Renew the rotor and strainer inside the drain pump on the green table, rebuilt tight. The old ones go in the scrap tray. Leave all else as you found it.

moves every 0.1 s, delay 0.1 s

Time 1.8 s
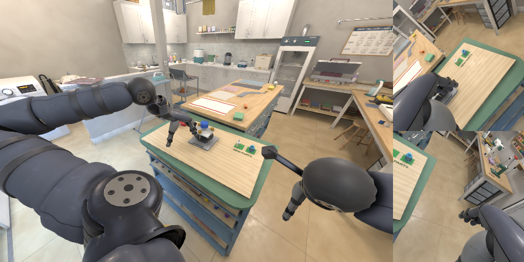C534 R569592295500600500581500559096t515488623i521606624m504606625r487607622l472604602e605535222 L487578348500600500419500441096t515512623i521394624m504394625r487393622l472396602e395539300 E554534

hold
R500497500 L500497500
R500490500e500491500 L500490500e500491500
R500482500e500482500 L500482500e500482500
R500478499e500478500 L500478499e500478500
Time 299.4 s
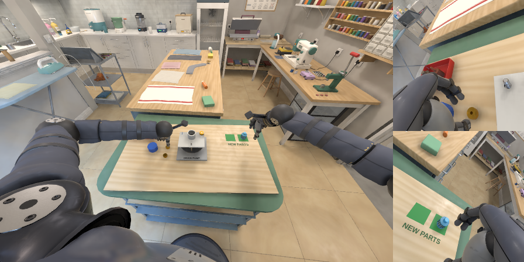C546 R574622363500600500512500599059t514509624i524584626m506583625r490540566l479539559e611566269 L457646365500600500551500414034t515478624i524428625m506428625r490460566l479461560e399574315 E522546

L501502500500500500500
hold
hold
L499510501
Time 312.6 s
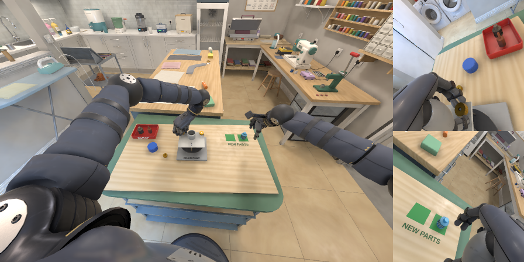C546 R574622364500600500512500599059t514509624i524584626m506583625r490540566l479539559e611566269 L481629370500600500593500536019t515471624i524437626m506437625r490460566l479461559e448549336 E522546

L500500500500504500500t501485495i499507497m500507496r500500497l500500498
L500500500500514500500t502476491i498511496m500511495
L500499499500526500500i498511496r500500497l501500497
L499499499500538500500i498512497m499511496r500500497l501499497
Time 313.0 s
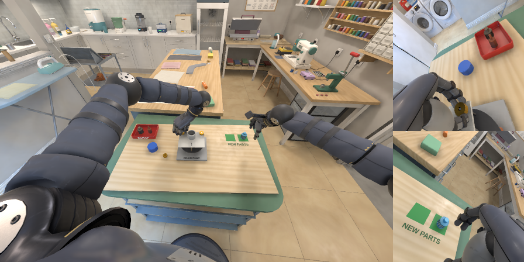C546 R574622363500600500512500599059t514509624i524584626m506583625r490540566l479539559e611566269 L481629370500600500598500522015t516468624i524438625m506438624r490460563l479461558e447549335 E522546

L499499500501546500500i498512496e483482497
L498499499501549500500r500500497l500500498e474488496
R499500500 L499500499500549500500r500500497l500500498e464501495
L499500499500549500500t498480493i499509497m501507497l500500498e461505493
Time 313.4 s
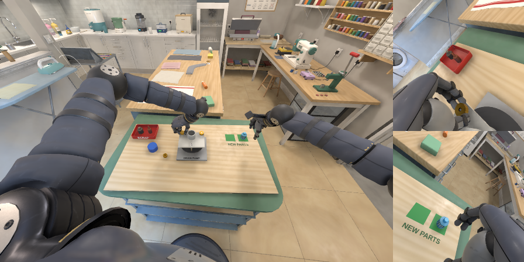C546 R574622364500600500512500599059t514509624i524584626m506583625r490540566l479539559e611566269 L481629370500600500589500454014t519469624i523439625m505440624r490460560l479460555e439543334 E522546

L500500499501550500500t496484494i499507498m501504498r500499497l500499498
L500499499501550501500t496486495i499506498m501503498l500499498e454506486
L500499500500550500500t497488496m500504498
R500499499 L499500500500550500500t499488496m500507497r500499499l500499499e452510479
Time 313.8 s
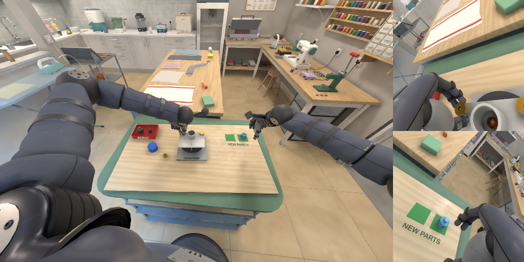C546 R574622364500600500512500599059t514509624i524584626m506583625r490540566l479539559e611566269 L481629370500600500533500406016t515468624i524437625m506437625r490459557l478459552e421545330 E522546

R500499499 L498499500501549500500t501482494i499509497m499510496
L498499500500546499500t502478492i498511496m499511495r499498499
L498499500500544499500t502478492i498512496m499512495
R500500500 L498499500500537499500t502478492i498513496m500513495e486492489
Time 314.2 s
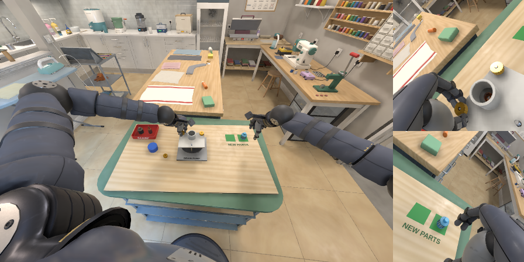C546 R574622363500600500512500599059t514509624i524584626m506583625r490540566l479539559e611566269 L481630370499600500462499408015t515468624i524438625m506437625r490458556l478458551e404548321 E522546

L498499501500529499500i498513496
L499499501500524500500
L499499501500522500500t501480493i497511496m500512495
L499499501499522500500t501483494i498510497m500509496e498503499
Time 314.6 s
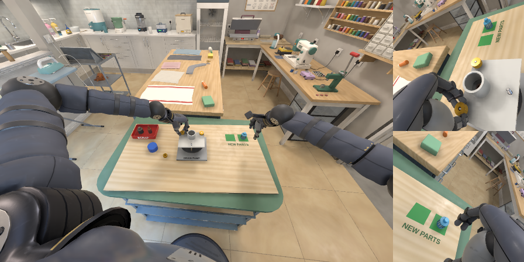C546 R574622364500600500512500599059t514509624i524584626m506583625r490540566l479539559e611566269 L481629370500600501423500437015t515468624i524438625m506438625r490457556l478458551e401544319 E522546

L499499501499522500500t501485495i498508497e496515499
L498499501500522500500t501487496m499508497
L499499501500515499500t501488496i498507498
L500499500500506499500
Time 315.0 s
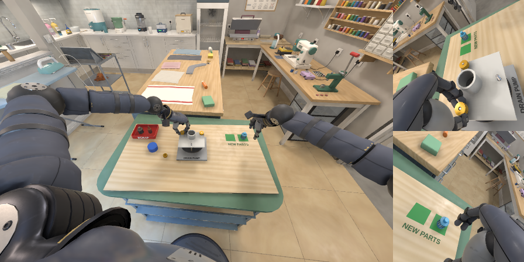C546 R574622364500600500512500599059t514509624i524584626m506583625r490540566l479539559e611566269 L481629370500600500408500460016t516468624i524437625m506438625r490457556l478458551e400548319 E522546

L500499500500501500500t500485495i499509497
Lt500483494i499511497m500509496
Lt500482494m500510496
hold
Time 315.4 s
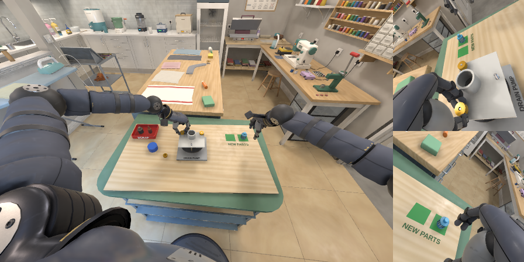C546 R574622364500600500512500599059t514509624i524584626m506583625r490540566l479539559e611566269 L481629370500600500407500463015t516468624i524438625m506438625r490457556l478458551e400549319 E522546

Lm500509496
L499498501t500484495i498509497
Lt500485495i498508497m500508496
Lt500486496m500507497
R500499499 Lt500487496i498507497
Lt500486496i498508498
L499498500500498500500t500492498i499505499m500504499
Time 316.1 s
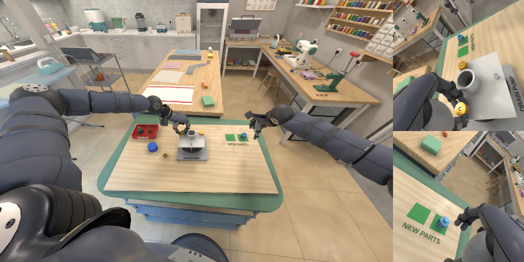C546 R574622363500600500512500599059t514509624i524584626m506583625r490540566l479539559e611566269 L481629370500600500407500463016t515469624i524438625m507438625r490457556l478458551e400549319 E522546

R499500500 L499498500500495500500t500499500i500501500m500501500
L499498501500490500500t500501500i500499500m500499500
L499497500500482500500t500503500i500497500m500498500e498495498
L500497499500476500500t500504499i500497499m500496499e496501497
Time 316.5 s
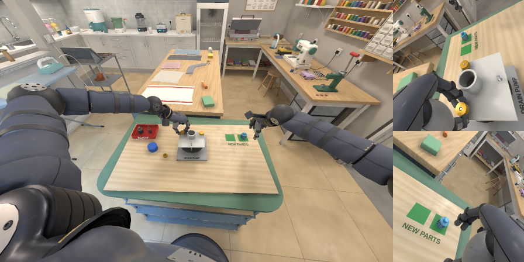C546 R574622363500600500512500599059t514509624i524584626m506583625r490540566l479539559e611566269 L480629370500600500412500452019t515470624i525436626m507436626r490457556l478458551e399548318 E522546

L500498499500475500500i500497499m500496499e494508496
L501498499500473500500t500502500i500497500e496512498
L501498500500468500500m500498500r500501502l500501502
R501500500 L501498501500464500500t500501500r500501504l501502503
